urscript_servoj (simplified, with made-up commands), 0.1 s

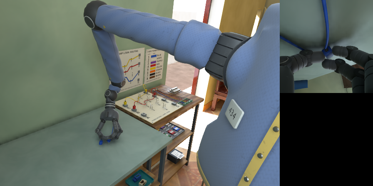R joints 106 37 140 98 64 28 -12, 473 -597 14, 5 65 -76, -95 27 17, 3, tips 0 -14 159, 15 20 159, -15 2 157. Torso joints 743. Base. Camera 399 287 684, -10 -91 -40, -100 9 5
servoj([1.8562, 0.6488, 2.4508, 1.7054, 1.1211, 0.4943, -0.2058])
rq_move(251)
set_thumb([0.000, -0.014, 0.159])
set_index([0.015, 0.020, 0.159])
set_middle([-0.015, 0.002, 0.157])
set_torso([0.743])
set_base([0.000, 0.000, 0.0000])

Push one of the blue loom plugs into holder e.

servoj([1.8796, 0.6427, 2.4266, 1.7223, 1.1298, 0.5032, -0.2092])
rq_move(255)
set_thumb([0.000, -0.009, 0.155])
set_index([0.015, 0.014, 0.158])
set_middle([-0.015, 0.002, 0.158])
